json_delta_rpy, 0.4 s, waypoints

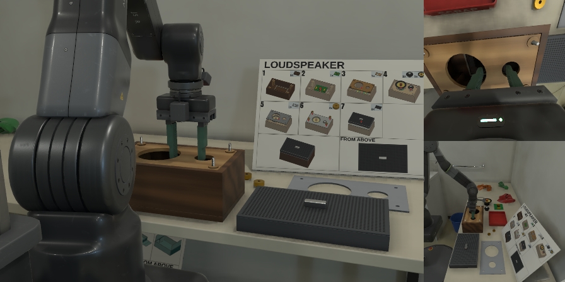R 468 25 106, 0 0 -100, 0 -100 0, 51. Base. Camera -392 -328 381, 91 32 -26, 32 -95 -1

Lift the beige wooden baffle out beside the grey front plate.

{"arm": {"position": {"x": 0.1, "y": -0.2, "z": 0.5}, "rotation": {"roll": -0.1, "pitch": -0.2, "yaw": -0.1}, "grip": 0.00}, "base": {"forward": 0.6, "left": -0.3, "turn_left": 0.0}}
